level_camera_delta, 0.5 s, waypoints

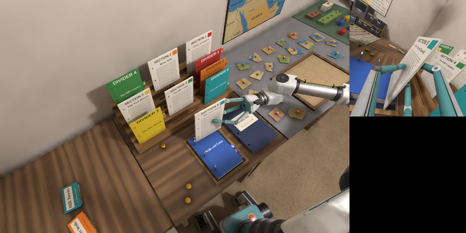R 104 706 437, -94 5 -35, -35 -5 93, 11, tips 0 -12 199, 11 6 200, -10 6 200. Base. Camera 1607, -7 84 54, 100 9 0

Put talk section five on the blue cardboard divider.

R501505499498500505489t500504499i490495499m508495498 B500500500
